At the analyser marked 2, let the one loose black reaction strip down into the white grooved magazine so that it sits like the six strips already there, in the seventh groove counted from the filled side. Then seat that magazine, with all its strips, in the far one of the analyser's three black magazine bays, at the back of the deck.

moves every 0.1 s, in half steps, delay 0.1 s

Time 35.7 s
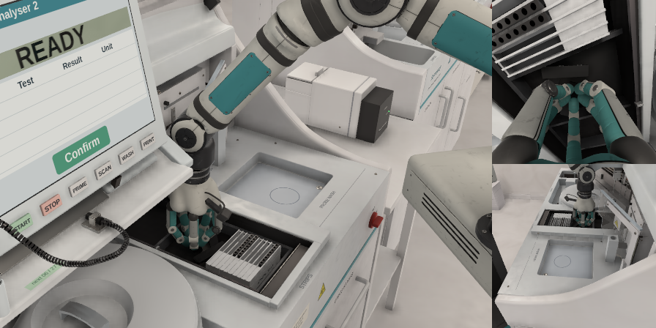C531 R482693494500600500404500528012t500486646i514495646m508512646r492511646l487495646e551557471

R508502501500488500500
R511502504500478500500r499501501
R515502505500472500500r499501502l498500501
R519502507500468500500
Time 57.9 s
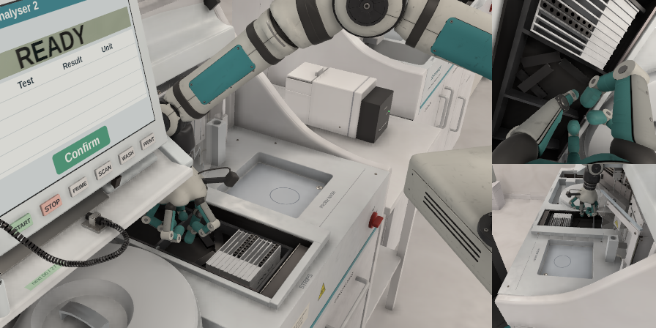C531 R480685484513598487417503445020t500500647i526491608m516522609r484522608l474492609e549560469

R516500497491500507500
R527500503489502507500
R527498508492502506500
R515498505494500504500
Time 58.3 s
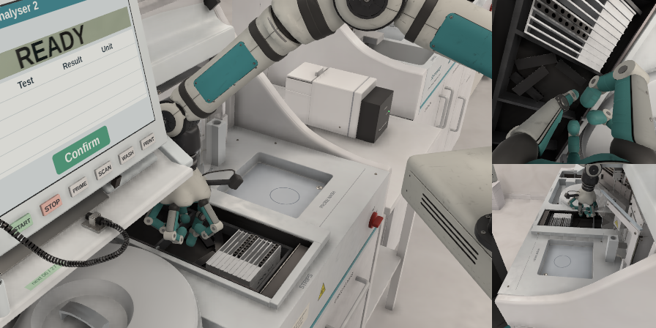C531 R481685483509598481417497445020t500500647i526491608m516522609r484522608l474492609e550557471

R508498503497500501500
hold
R501498496
R502498494
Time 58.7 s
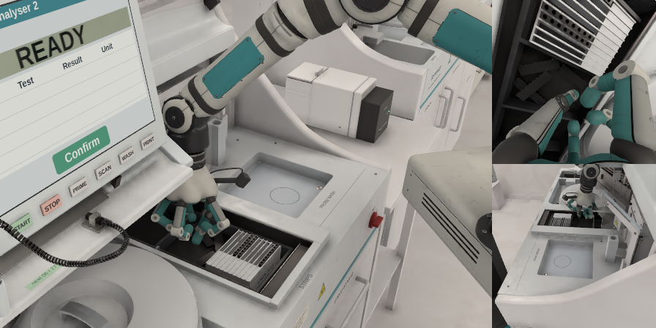C531 R483685485508597479417495445020t500500647i526491608m516522609r484522608l474492609e552556473

R509506486494496500500
R514512478489494500500
R518516474487492500500
R518516474485490499500
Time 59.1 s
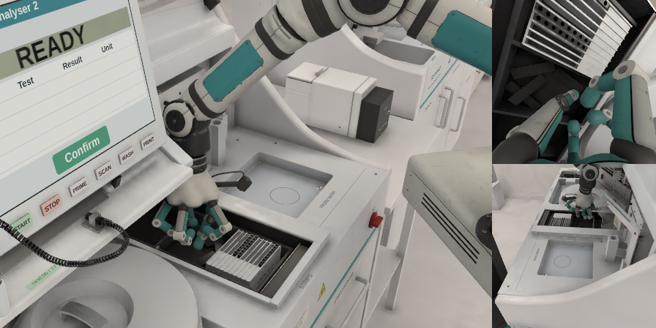C531 R485687482508596475418492443020t500500647i526491608m516522609r484522608l474492609e551557473

R514516479490494499500
R508514488494496500500
R506512494
R505512498500500500500
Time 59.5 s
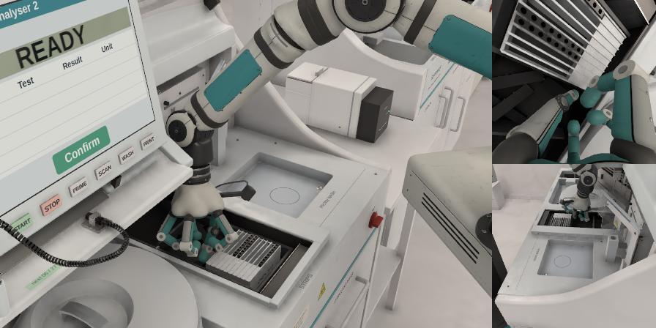C531 R487691477511594468421489440020t500500647i526491608m516522609r484522608l474492609e550560473

R503512497
R503510497
R503508499
R503506499
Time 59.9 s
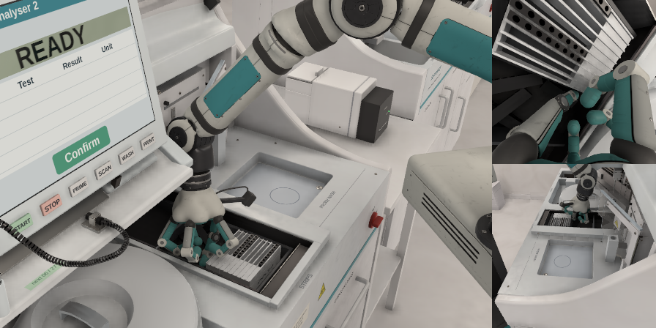C531 R488694477511594468421489440020t500500647i526491608m516522609r484522608l474492609e549562474

hold
R503500499
hold
hold
R507498505503506497500
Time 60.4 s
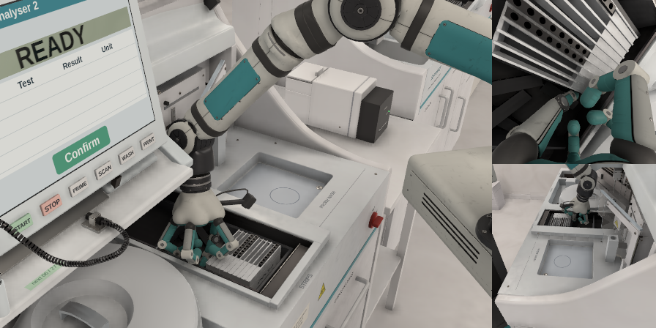C531 R487695477511594468421488440020t500500647i526491608m516522608r484522608l474492609e549563474

R509498510505510491500
R509498512506512489500
R509498512507512492500
R510498512507512492500
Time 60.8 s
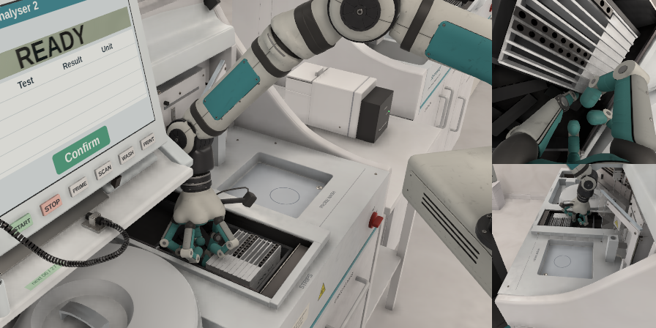C531 R489695479514594470417494445020t500500647i526491608m516522608r484522608l474492609e549564474

R510498512508512490500
R507498511507510492500
R502498507505510493500
R496498505503506497500
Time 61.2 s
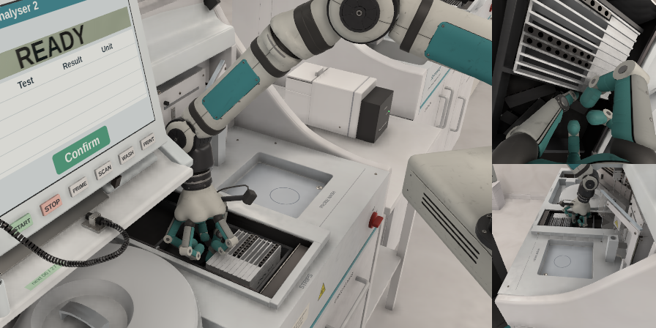C531 R490695482517595473412502452020t500500647i526491608m516522608r484522608l474492609e549564474

R492498506504502501500
R490498503504502501500
R490496503
R490498503504502501500
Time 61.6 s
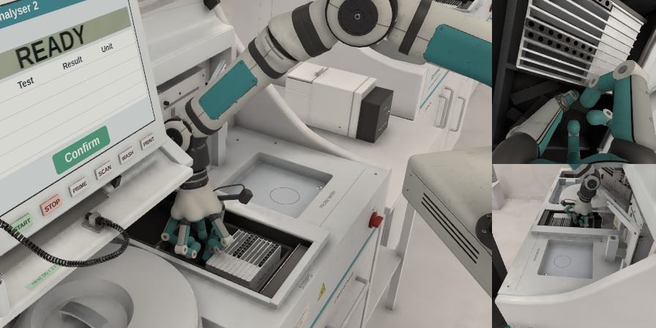C531 R488695484517595475411505456020t500500647i526491608m516522608r484522608l474492609e548566474

R492498504
R496498501502502501500
hold
hold
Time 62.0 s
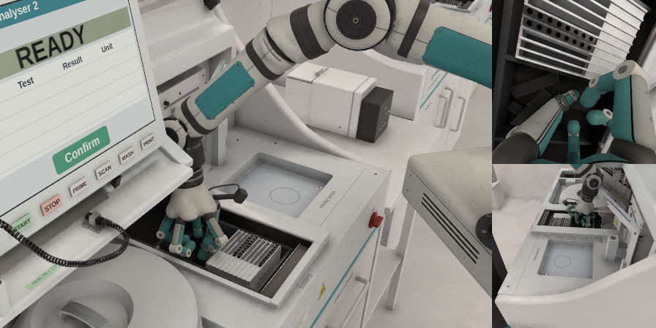C531 R486695485517596477410505457020t500500647i526491608m516522608r484522608l474492609e548567474

R505488498
R507478498
R504474501503504503500
R500472506509510505500
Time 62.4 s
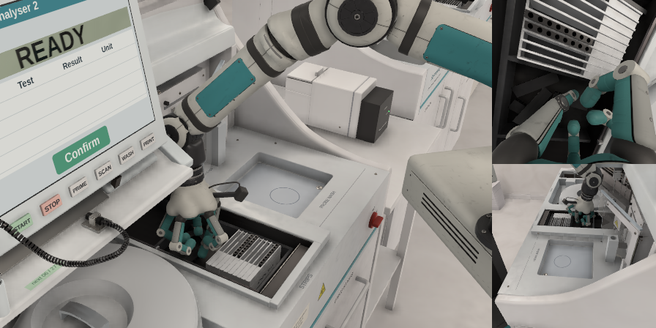C531 R486693485516596477410505457020t500500647i526491608m516522608r484522608l474492609e549565474

R490464516514518507500
R484454522520526509500
R480450525524530511500
R481450523524530511500
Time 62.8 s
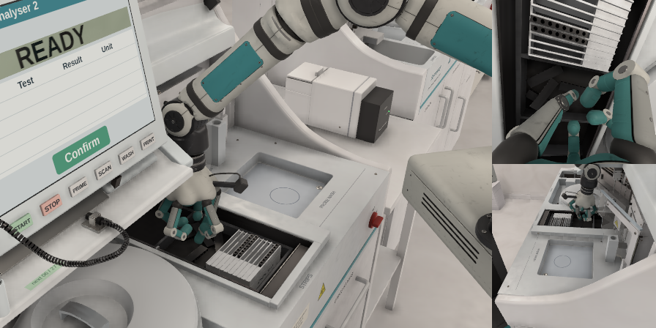C531 R484686488509599485405504470020t500500647i526491608m516522608r484522608l474492609e551556472

R487460519520524509500
R491472514514516507500
R495486507508508503500
hold
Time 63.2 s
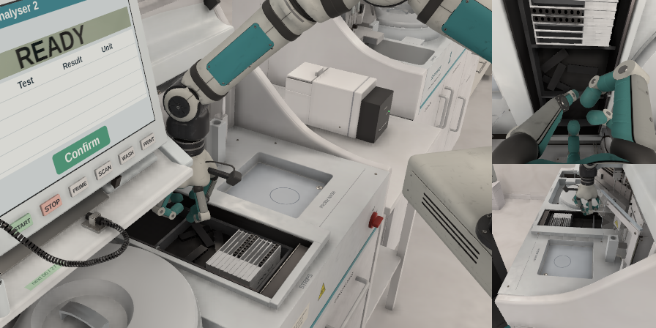C531 R480677493500600499401500489020t500500647i526491608m516522608r484522608l474492609e555549470

hold
hold
Rt500499500r500500501
Rt500487505i503499511m502503511r498503511l496499511
Rt500462510i519494531m511516531r488517531l481494531
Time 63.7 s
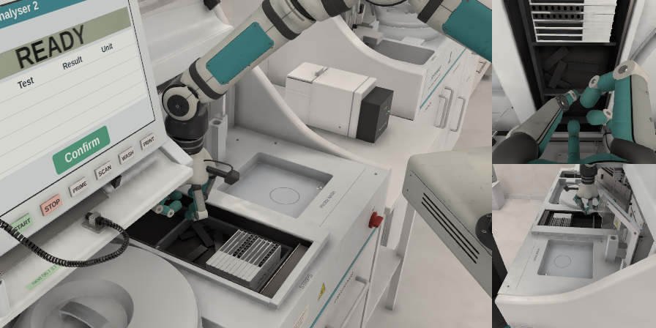C531 R479677494500600500401500490020t500500647i526491608m516522608r484522608l474492609e554549470

Rt500430506i544486538m527537538r473538538l456486538
Rt500429497i553483526m533545526r467545526l447483526
R503496499t500452492i538488509m524533509r477532509l462488509
hold
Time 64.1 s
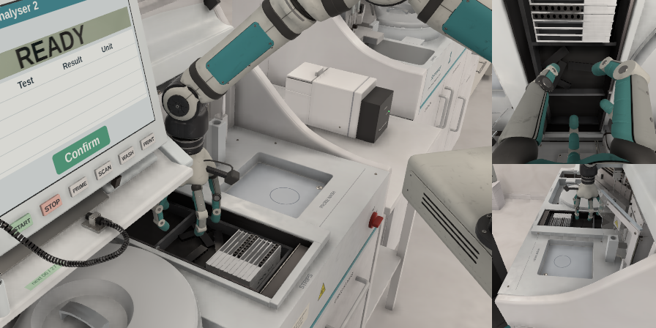C531 R479677494500600500401500490117t500436656i564479648m540555648r460555648l436479648e554549470

Rt500489495i509497498m505507498r495507498l492497498
Rt500493497
Rt500501498i500500499m500500499r500500499l499500499
R503500497t500507500i494502500m497496500r504495500l505502500
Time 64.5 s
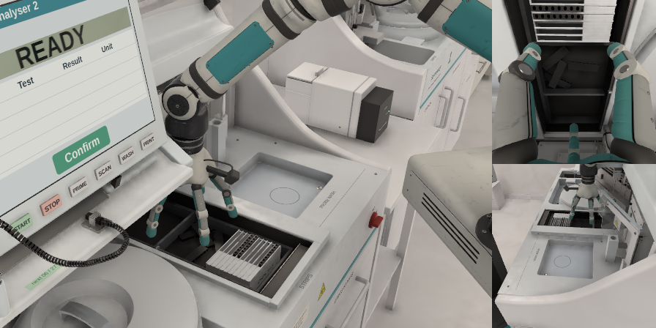C531 R479677494500600500401500490158t500411647i584473647m552572647r448571647l416473647e554548470

R506502496t500511500i490503500m495493500r506492500l509503500
R506502494500502500500t500511500i490503500m494492500r506492500l510503500
Ri490503500m494492500r506492500l510503500
R506500496499502502500t500506500i490503500m494492500r506492500l510503500
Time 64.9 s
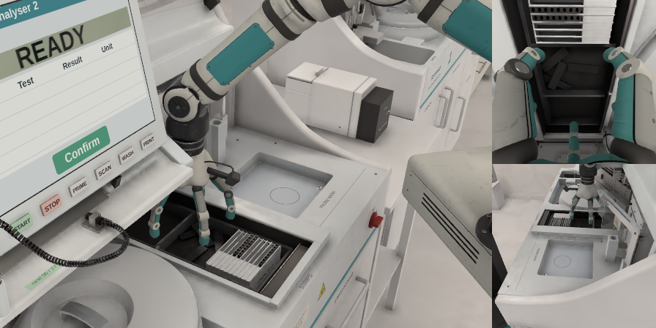C531 R480677493500600500400500490142t500422647i575476647m547565647r454563647l425476647e554549469

R506502496t500504500i489504500m494492500r507491500l510503500
R506502496t500505500i489504500m494491500r507491500l510503500
R505502493500502500500t500506500i489504500m494491500r507491500l510503500
R505500493t500507500i490503500m493491500r506491500l510503500
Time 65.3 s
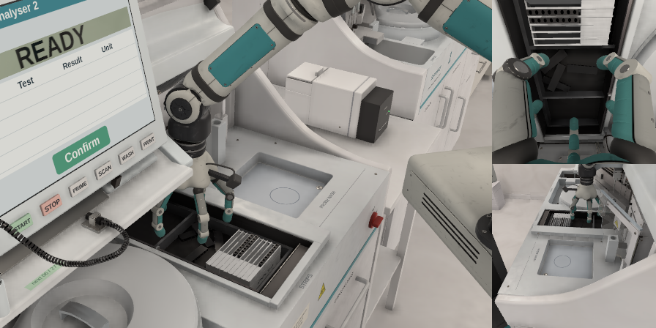C531 R480678492500600500400500491120t500429647i562480647m540555647r461553647l436479647e555548469

R506500496t500508500i489503500m493491500r506491500l510503500
R506500496499502502500t500508500i489503500m493491500r507491500l511504500
R506502496t500509500i489504500m493491500r507490500l511504500
Rt500509500i489504500m493491500r507490500l511504500
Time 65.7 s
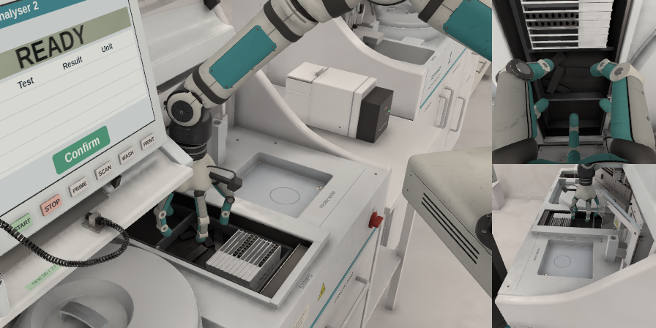C531 R481679491499600499400499493097t500438647i550484647m532544647r469543647l448483647e555548469

R504502495498502499500t500509500i489504500m493491500r507490500l511504500
R504502495t500509500i488504500m493490500r507490500l511504500
R504502495500502500500t500510500i495502500m493491500r503495500l506502500
R504502495t500511499i495502499m497495499r503496499l506502499
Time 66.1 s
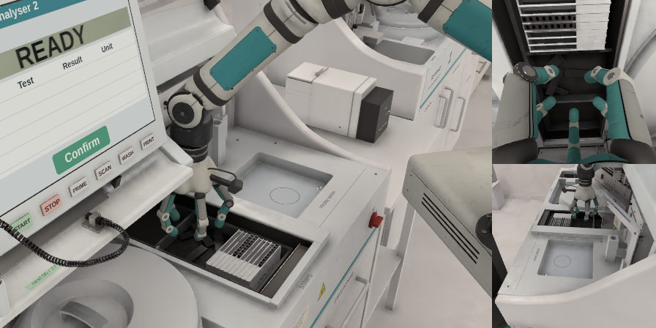C531 R481680491499600498400499494071t500450647i537488647m524533647r477531647l461488647e554548469

R504504495t500511499m498496499l505501499
R504504495499502502500t500506500r502498500
R504504495t500505500i499500500m499499500r501499500
R503504497t500501500l501500500
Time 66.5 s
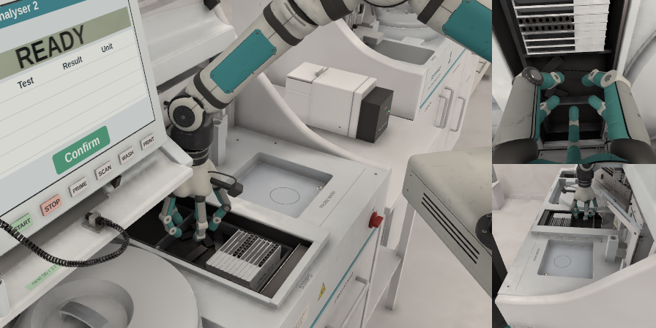C531 R481681490499600498400499495055t500462647i532490646m520527646r480528646l467489646e554549469

R501504496t500504498i494502498m496495498r503495498l506502498
R501504496500502500500t500502500i499500500m499500500r500499500l500500501
R501504496t500502500i499500500m499499500r501499500l501501500
R501504496t500504499i496501498m497496498r503496498l505502498
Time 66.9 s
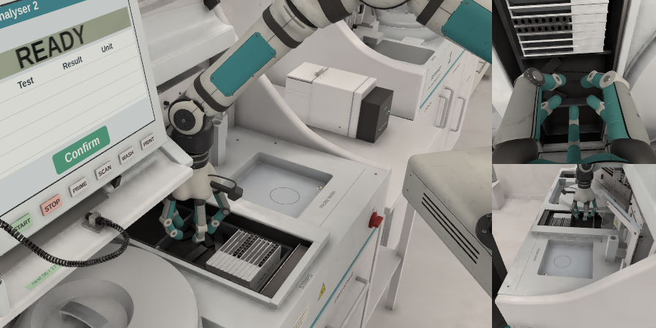C531 R481683489499600498400499496048t500466646i529491645m518525645r482525646l471490646e554550469

R501504496t500501500i502499501m501502501r499502501l498500500
R501504496500502500500m502502501
R502504494
R504504495l498499501
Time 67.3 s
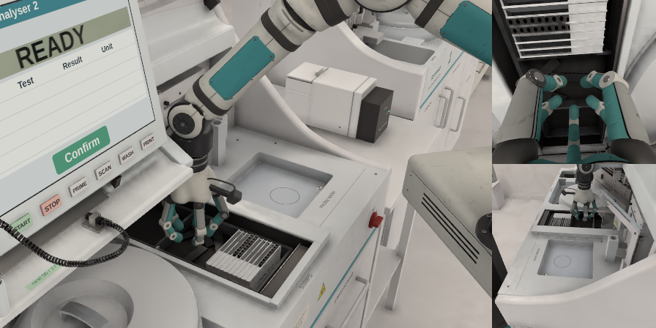C531 R481684489499600498400499497048t500467646i530490646m518526646r481525646l470491646e553551469

R503504497
R501506496499502502500
R501506496
R501504496
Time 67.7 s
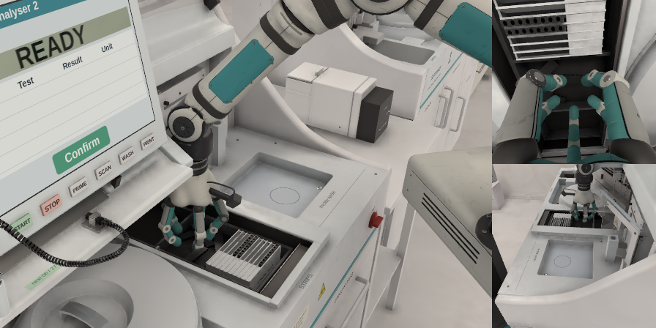C531 R481686488499600498400499498050t500467646i532489647m520527647r480527647l468490647e552552469

R501504496
R501504496500502500500
R501502496
hold
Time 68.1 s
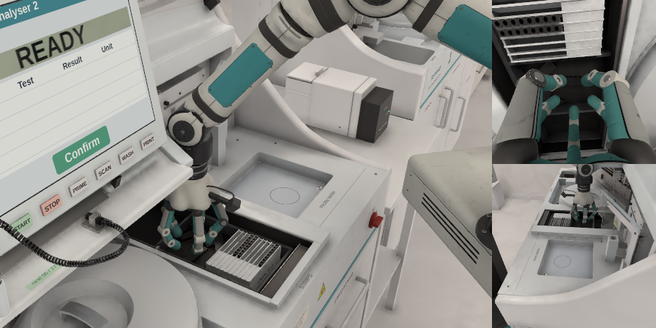C531 R481687488499600498400498499050t500467646i532489647m520527647r480527647l468490647e552553469

R503498499
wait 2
R503514499
R503528499
R503526499
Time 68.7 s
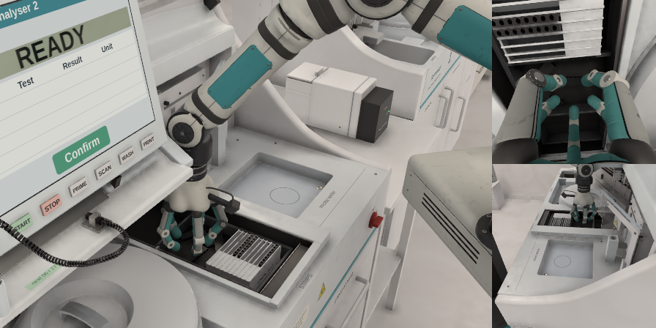C531 R481689488498600498400498499050t500467646i532489647m520527647r480527647l468490647e551554469

R503518499
R503514499
R503512499
hold
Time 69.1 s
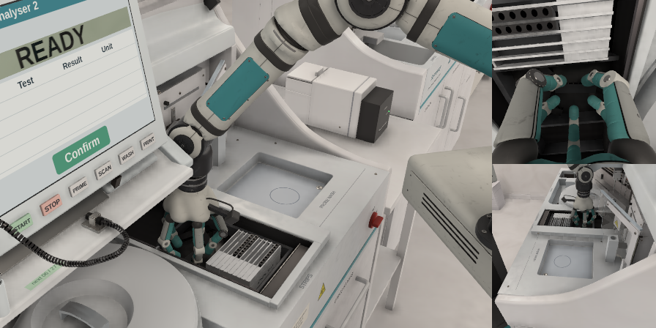C531 R481694488499600498400499499050t500467646i532489647m520527647r481526647l468490647e550557469

hold
Rr498503500
hold
Rt500501500i498501500m499499500r500500501l502501500
Rt500504500i495502500m497496500r502498501l505502500
hold
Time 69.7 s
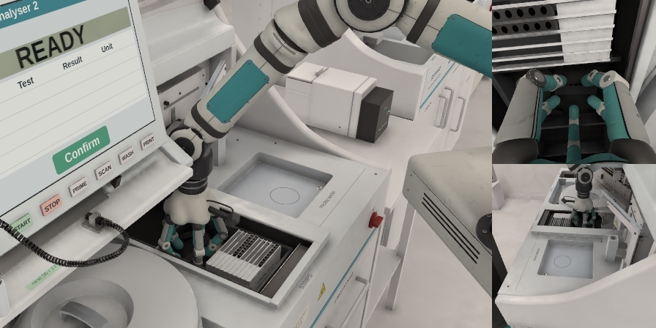C531 R481695488498600498400498499048t500467646i531490647m519526647r482525646l469490647e550558469

Rt500504500i495502500m497496500r503496500l505502500
Rt500504500i495502500m497496500r503495500l505502500
Rt500504500i495502500m497496500r503495500l505501500
Rt500504501i495502500m497496500r503496500l505501500
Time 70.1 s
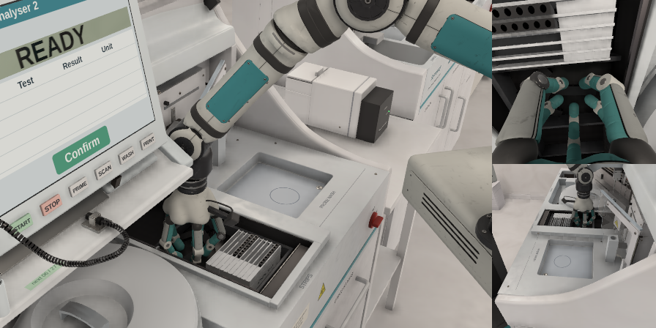C531 R481695488498600498400498499037t500472646i525492647m516522647r485520647l474492647e550558469

Rt500499501i500500499m497495500r504495500l506501500
Rt500499500m497495500l506501500
Rm497494499r504495499l507501499
Rm497494499r504495499l507502499
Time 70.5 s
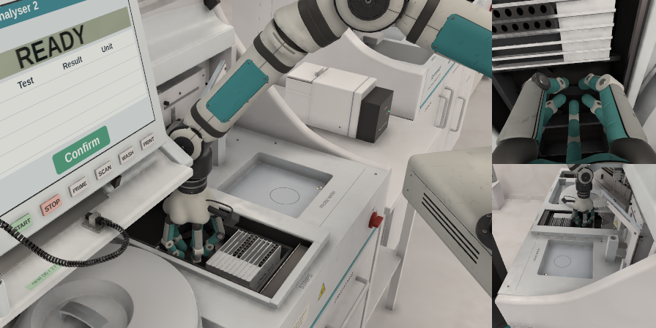C531 R481695488498600498400498499030t500472647i525492647m512518647r489516647l479494648e550558469

Rm497494500r503495500l507502499
Rr503496500l507501499
Rm497495499r503496500l507501499
Rm496494499r503496500l507501499
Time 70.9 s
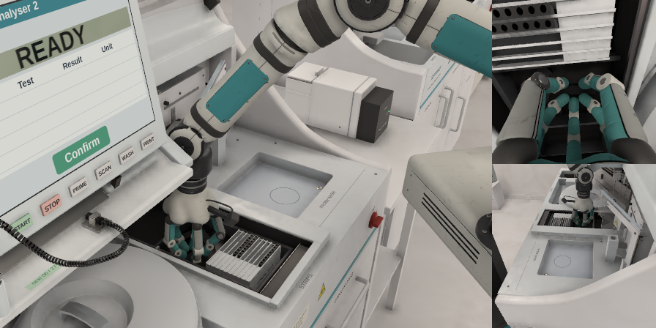C531 R481695488498600498400498499023t500472647i526491646m509514648r492510647l484496647e550558469

Ri500501500m497494499r503496500l507501499
Rm497494499r504494501l507501499
Rm496493498r504494501l508501498
Rm495492500l510502500
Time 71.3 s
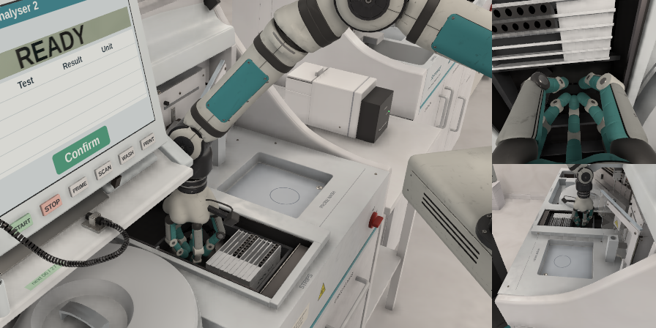C531 R480695488498600498400498499018t500471647i526491647m507511648r495507649l487497649e550558469

Rt500502499m494492500r503495499
Rt500505498i494503498m495493494r505493495l509503494
Rt500508497i489504496m492490490r508488491l513504490
Ri489504495
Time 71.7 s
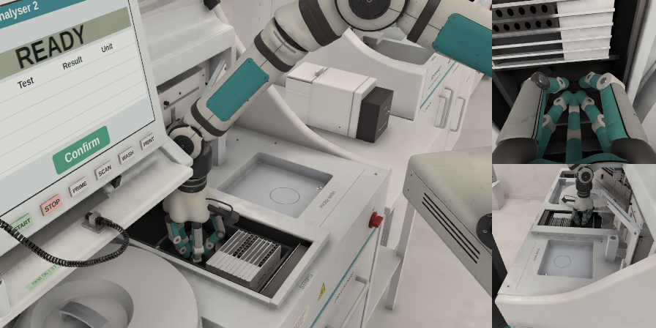C531 R480694488498600498400498499014t500473646i527490647m507508650r496506650l490496650e550558469

hold
Rl511504492
Ri491505496
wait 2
R503496497
R503488499
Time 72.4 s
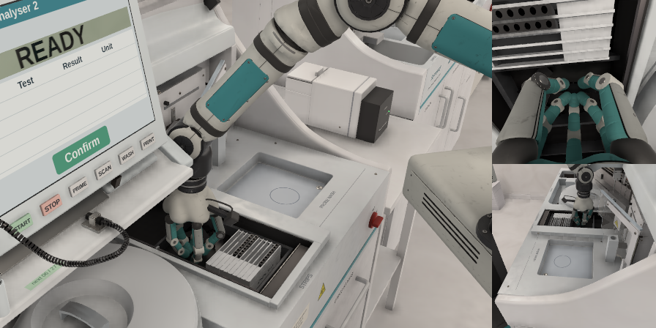C531 R481694488499600498400499499013t500474646i525490647m507509648r497505648l489496648e550558469

R502478501
R504468501
R506466502
R506466502
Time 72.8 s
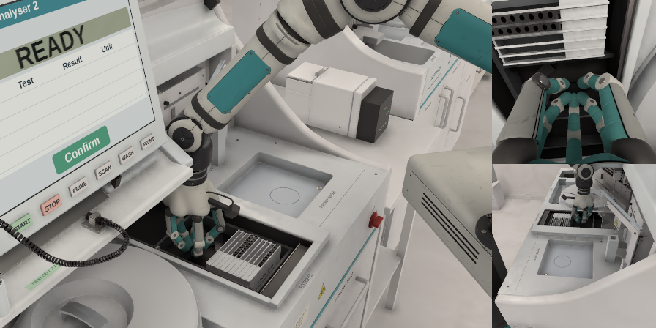C531 R481690488498600498400498499013t500474646i525489647m507509648r497505648l489496648e551555469

R504478501
hold
hold
R510484508501506498500
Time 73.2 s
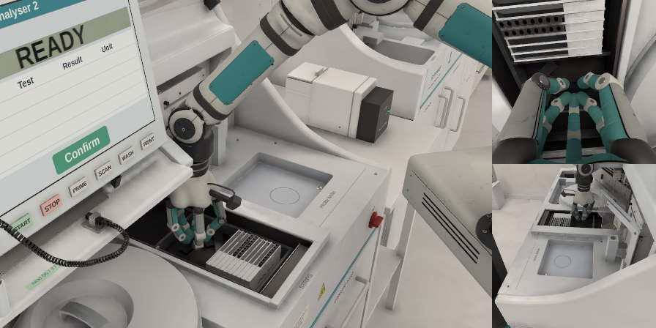C531 R481686488498600498400498499013t500474646i525489647m507509648r497505648l489496648e552552469

R517468517501512498500
R525462524503518499500
R532462529503522497500
R542472538501526498500
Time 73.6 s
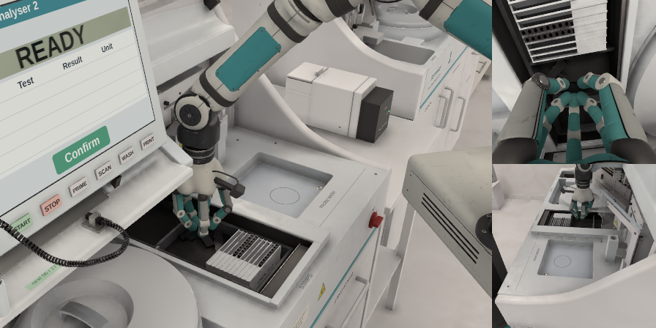C531 R485680493500600499400500510013t500474646i525489647m507509648r497505648l489496648e555547470

R553486549500532500500
R560494553501534498500
R561496556501534498500
R563498556502536501500
